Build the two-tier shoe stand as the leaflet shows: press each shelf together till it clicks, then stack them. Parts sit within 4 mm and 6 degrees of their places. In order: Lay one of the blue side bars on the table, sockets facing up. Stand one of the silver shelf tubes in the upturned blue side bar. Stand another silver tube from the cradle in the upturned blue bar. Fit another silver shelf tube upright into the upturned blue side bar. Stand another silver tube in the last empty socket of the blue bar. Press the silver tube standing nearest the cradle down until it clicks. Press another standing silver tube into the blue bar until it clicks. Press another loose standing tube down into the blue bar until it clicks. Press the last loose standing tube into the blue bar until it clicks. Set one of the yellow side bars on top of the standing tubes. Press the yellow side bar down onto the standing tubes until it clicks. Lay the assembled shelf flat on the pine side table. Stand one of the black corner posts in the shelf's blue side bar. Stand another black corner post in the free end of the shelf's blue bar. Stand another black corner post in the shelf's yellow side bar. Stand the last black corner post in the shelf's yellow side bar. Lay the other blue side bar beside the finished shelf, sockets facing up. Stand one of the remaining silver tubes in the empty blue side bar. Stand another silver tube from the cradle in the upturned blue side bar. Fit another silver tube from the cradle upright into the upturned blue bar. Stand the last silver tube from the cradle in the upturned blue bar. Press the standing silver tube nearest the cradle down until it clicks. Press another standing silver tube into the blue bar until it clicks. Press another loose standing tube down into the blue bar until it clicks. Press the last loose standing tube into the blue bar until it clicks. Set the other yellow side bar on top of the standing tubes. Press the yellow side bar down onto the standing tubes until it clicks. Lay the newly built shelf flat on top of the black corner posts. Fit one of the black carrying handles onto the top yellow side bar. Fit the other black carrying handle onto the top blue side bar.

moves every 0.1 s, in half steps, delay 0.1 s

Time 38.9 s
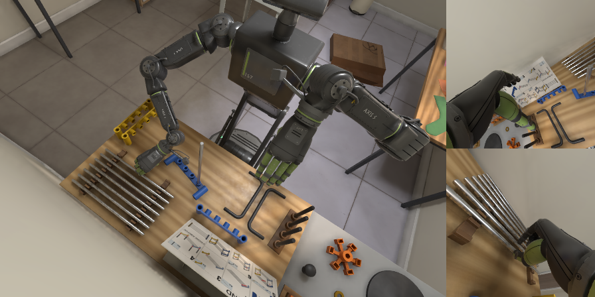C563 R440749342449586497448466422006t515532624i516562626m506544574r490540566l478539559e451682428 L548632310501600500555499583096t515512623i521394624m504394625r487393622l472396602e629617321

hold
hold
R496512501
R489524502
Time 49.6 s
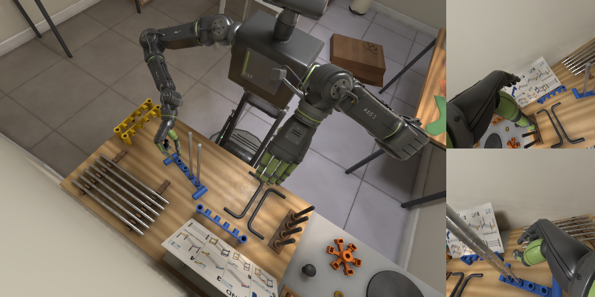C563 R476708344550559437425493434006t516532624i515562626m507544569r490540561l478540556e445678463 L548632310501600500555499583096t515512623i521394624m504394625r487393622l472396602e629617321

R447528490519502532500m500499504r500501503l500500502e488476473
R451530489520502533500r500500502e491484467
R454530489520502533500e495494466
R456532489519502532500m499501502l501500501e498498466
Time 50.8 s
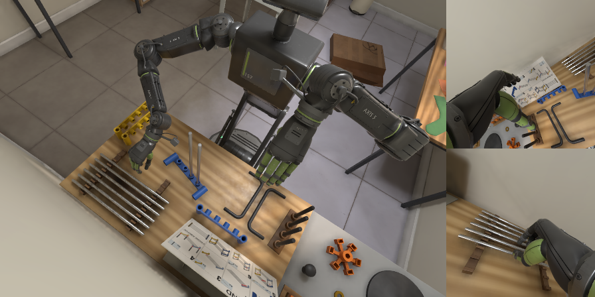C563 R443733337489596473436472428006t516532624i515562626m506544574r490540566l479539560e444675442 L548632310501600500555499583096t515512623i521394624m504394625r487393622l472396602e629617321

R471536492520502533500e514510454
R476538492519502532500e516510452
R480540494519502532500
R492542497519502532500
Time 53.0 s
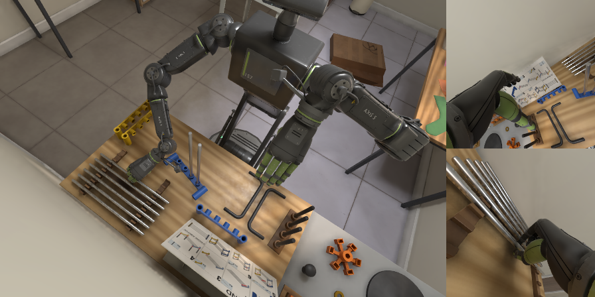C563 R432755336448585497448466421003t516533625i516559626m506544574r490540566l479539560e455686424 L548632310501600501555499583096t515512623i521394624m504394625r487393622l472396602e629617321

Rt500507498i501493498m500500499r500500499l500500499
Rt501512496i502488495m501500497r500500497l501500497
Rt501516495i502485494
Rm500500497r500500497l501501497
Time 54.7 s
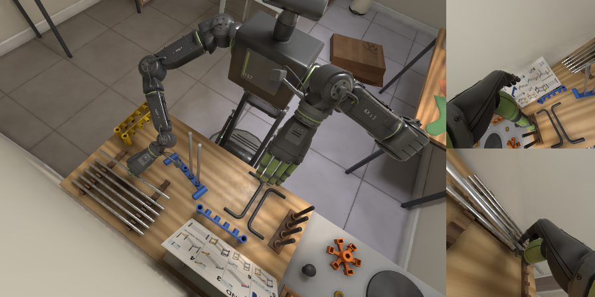C563 R434741336453588496446467423001t516535624i516556625m507545563r490542557l478541551e449679428 L548632310501600501555499583096t515512623i521394624m504394625r487393622l472396602e629617321

R524396511491500481500e477452522
R522396509491502481500e481458521
R525398509491500481500e484462521
R525398509489500480500e485458519
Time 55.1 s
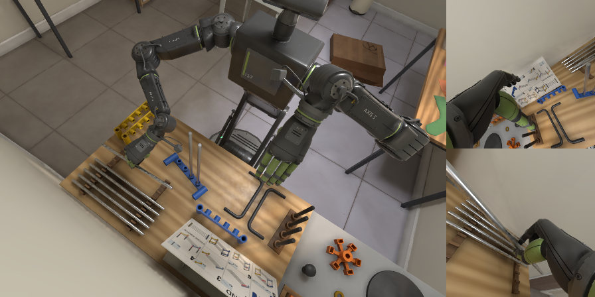C563 R439719338465593489441469425001t516535624i516556625m507545562r490543556l478541551e444669434 L548632310501600501555499583096t515512623i521394624m504394625r487393622l472396602e629617321

R528408512488502476500
R532424514485502473500
R535448514483502470500
R535474514481502468500
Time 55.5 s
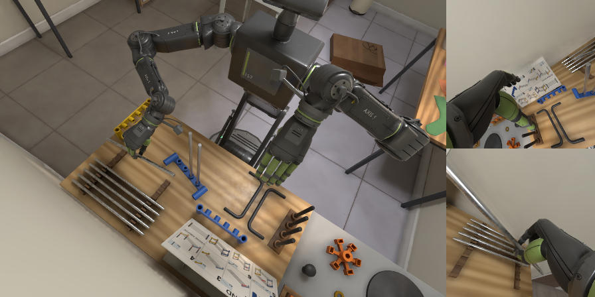C563 R446700340482596480435473428001t516535624i516556625m507545562r490543556l478541551e441662439 L548632310501600501555499583096t515512623i521394624m504394625r487393622l472396602e629617321

R533492515481502468500
R533498515481502468500
R536500515480502470500
R536500515480500470500
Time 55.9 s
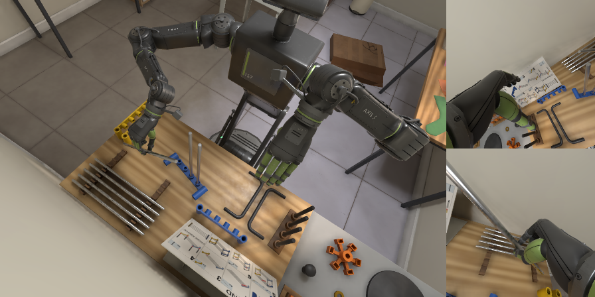C563 R454697342505594467429480433001t516535624i516556625m507545562r490543556l478541551e440663447 L548632310501600501555499583096t515512623i521394624m504394625r487393622l472396602e629617321

R536500515480500470500e500506538
R538500517480500470500
R539500515478500471500
R539502515478500471500
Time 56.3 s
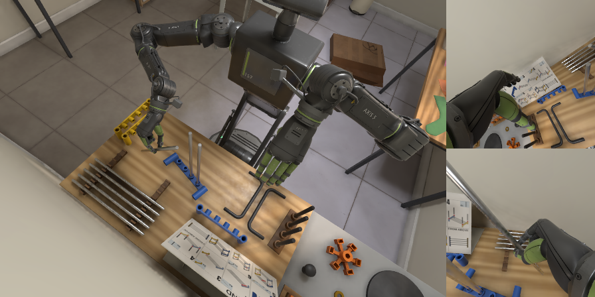C563 R463697345525584453424487436001t516535624i516556625m507545562r490543556l478541551e441665455 L548632310501600501555499583096t515512623i521394624m504394625r487393622l472396602e629617321

R542502515478500471500
R545502516478498471500
R545502516478496471500
R545502516478494471500
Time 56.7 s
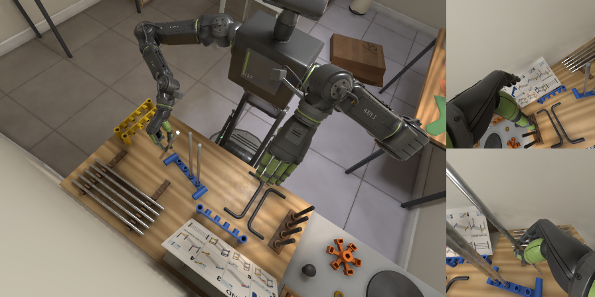C563 R472697347542568440422493438001t515535624i516556625m507545562r490543556l478541551e442669463 L548632310501600501555499583096t515512623i521394624m504394625r487393622l472396602e629617321

R546502517480494472500
R545502516481494474500
R535508511485496481500
R520518506490498490500
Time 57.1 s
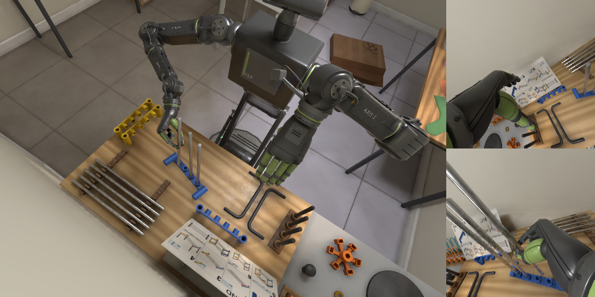C563 R482697350557548433424500435001t515535624i516556625m507545562r490543556l478541551e445675469 L548632310501600501555499583096t515512623i521394624m504394625r487393622l472396602e629617321

R508518503
R503510503
hold
R501498501
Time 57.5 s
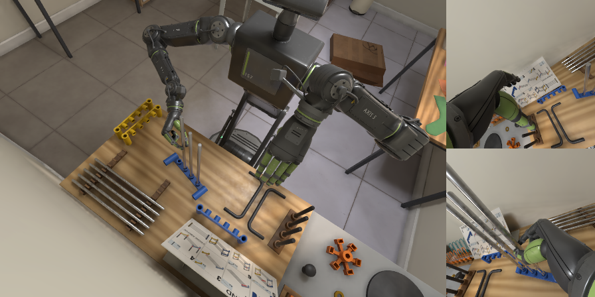C563 R485700351560542432425501434001t515535624i516556625m507545562r490543556l478541551e447679471 L548632310501600501555499583096t515512623i521394624m504394625r487393622l472396602e629617321

hold
Rt502515495l501499501
hold
hold
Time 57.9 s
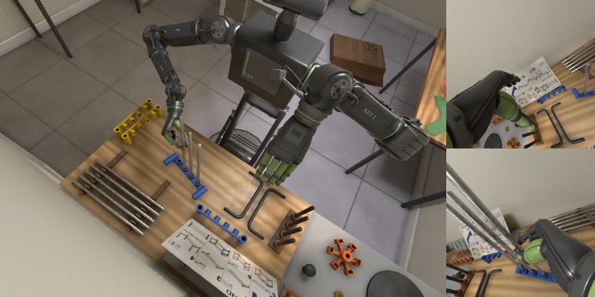C563 R485700351560542432424500434001t516535624i516556625m507545562r490543556l478541551e447679471 L548632310501600501555499583096t515512623i521394624m504394625r487393622l472396602e629617321

Rl501499501
hold
Rl501499501
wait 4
R501500499
R500504497503500500500
R500512497
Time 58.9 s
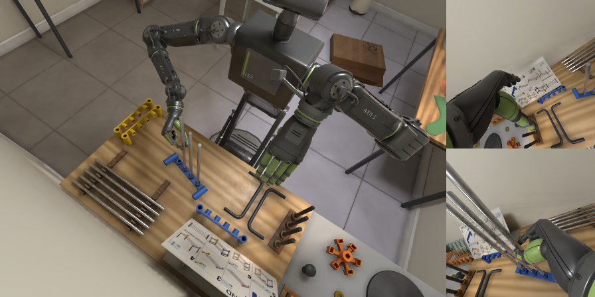C563 R485700351560542432424500434001t516535624i516556625m507545562r490543556l479539553e447679470 L548632310501600500555499583096t515512623i521394624m504394625r487393622l472396602e629617321

R501516499e499500496
R501518501e500502497
R500514503e503506500
R500512503e504508502
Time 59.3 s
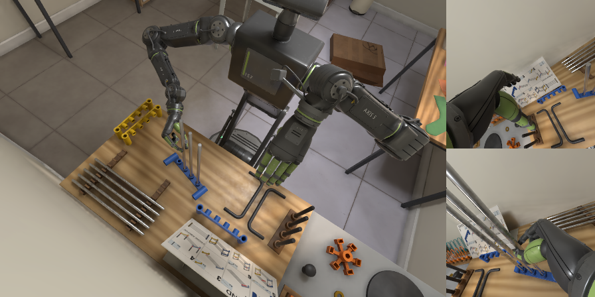C563 R485704350560543432425501434001t516535624i516556625m507545562r490543556l479539553e447679469 L548632310501600500555499583096t515512623i521394624m504394625r487393622l472396602e629617321

R500506503499500499500e503506503
R503504503e503504503
R506500503499500501500e503504500
R506498500500500503500e500502494
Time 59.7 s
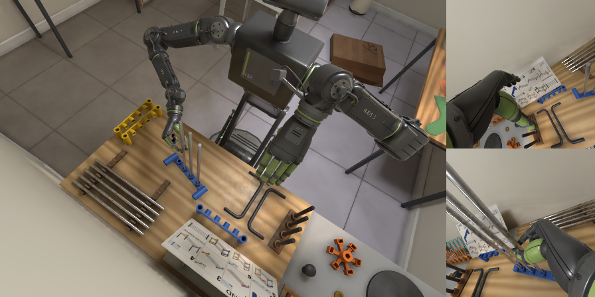C563 R485706350560542432425502434001t516535624i516556625m507545562r490543556l479539553e448681470 L548632310501600501555499583096t515512623i521394624m504394625r487393622l472396602e629617321

R503500497504500502500e497500491
R499500499
R496500501500500497500
R498500504497500497500
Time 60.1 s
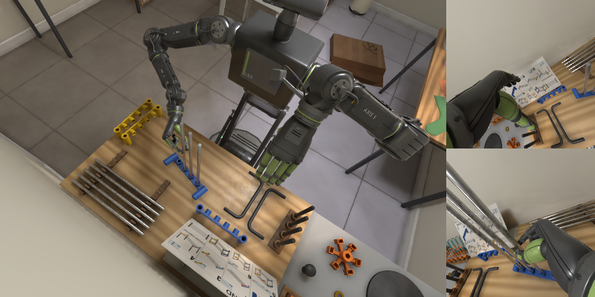C563 R485706350559544433425502434001t516535624i516556625m507545562r490543556l479539553e448681469 L548632310501600501555499583096t515512623i521394624m504394625r487393622l472396602e629617321

R500498506
R501500504
R503498500
R504498499501500501500
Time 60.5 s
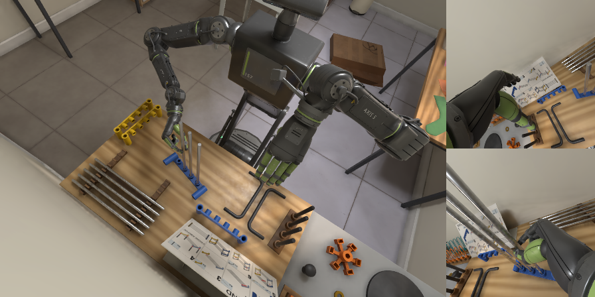C563 R485707350560543432425502434001t516535624i516556625m507545562r490543556l479539553e448681470 L548632310501600500555499583096t515512623i521394624m504394625r487393622l472396602e629617321

hold
hold
Rt502511497i502490497l500499501 L490512493496504504500
R500496503t501504499i501497499 L479530484491508511500
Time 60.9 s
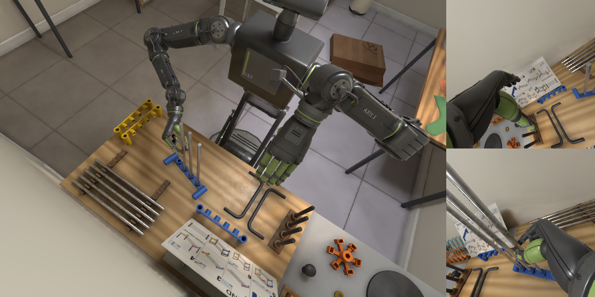C563 R485707350560543433425502434001t516535624i516556625m507545562r490543556l479539553e448681470 L548632310501600500555499583096t515512623i521394624m504394625r487393622l472396602e629617321

R491490514t500499500i500501500l500501500 L471552481485512517500
R480486522500500503500t500497500i499503500l500501500 L469566482482514519500
R459490514505498509500t500496500i499503500 L472576491481516523500
R441500501512498516500l501500500 L477580499481516523500
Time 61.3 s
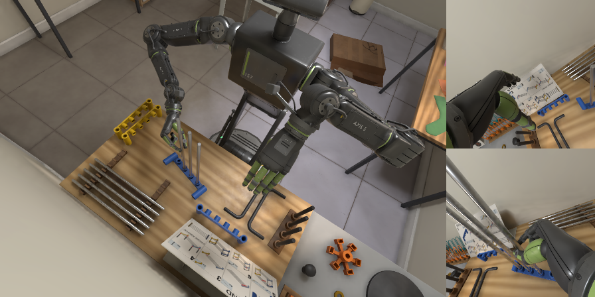C563 R483705352559544433425501434004t515533625i516559626m507545562r490543556l479539553e447678472 L541643305490599491561513578096t515512623i521394624m504394625r487393622l472396602e632625319

R428510485518498522500t500499500i500502500m500500501r500499501l501500501 L481582506481516523500
R427520475520496528500m500499505r500498503l500500502 L483584508479518525500e539556507
R437524471523496530500i500502500m500497506r500496505l500501504 L484586509479518525500
R447528473523498530500m500499504r500498506l500500503 L487584512481516523500
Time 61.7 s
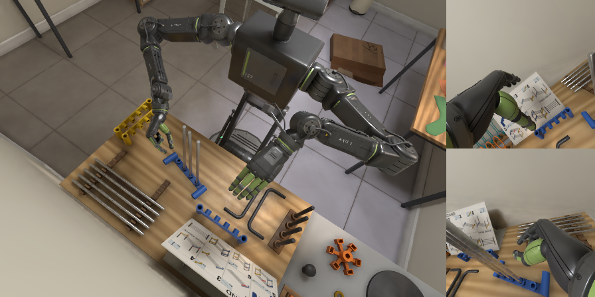C563 R468708350553560440426498432007t515531625i516561626m507545564r490542557l479539554e443669469 L535661305471593479566535566096t515512623i521394624m504394625r487393622l472396602e640638319

R453528476523498530500m500500502l500500503 L490586518481516523500
R453530476523496530500m500500502r500500502 L491586520478516523500
R455530476523496530500r500500502l500500502e493490446 L492586521478518523500
R457530475523498530500m500500502r500500502e496494443 L494586525479518525500
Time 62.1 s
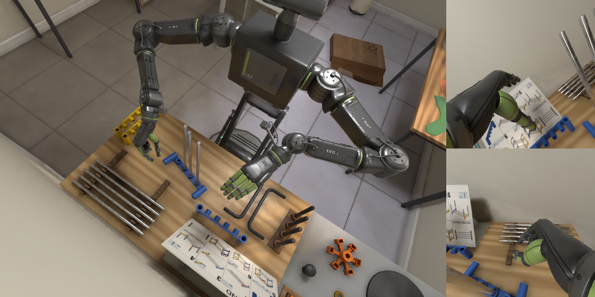C563 R456716344539580454429494430007t515531625i516563626m507543569r490540563l478539558e441667459 L532680308452583471565556551096t515512623i521394624m504394625r487393622l472396602e646652322

R460530475523498530500m500500502r500500502e499496443 L502586534481516523500
R463532475523496530500m500500502l501500501 L509578538482514519500
R464532476523496530500m500500502r500500501 L512560536485510514500e511546520
R465534478523498530500m499500502 L508540529490506510500
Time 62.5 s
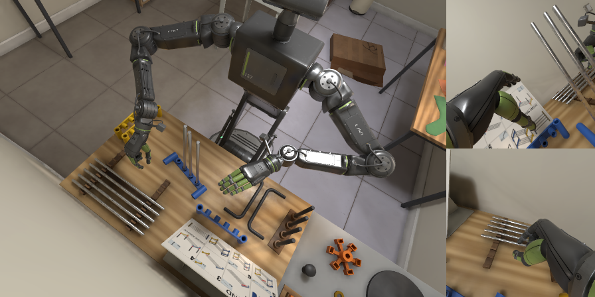C563 R446724339520593470433491426007t515531625i516563626m507543571r490540565l478539559e441665447 L531697315436569467560572535096t515512623i521394624m504394625r487393622l472396602e651668327

R467534476522498529500m499500502 L504518516494504505500
R467534476522498529500m500501502 L503504506
R470534476522496532500 L501498501500500500500
R474536478522496532500
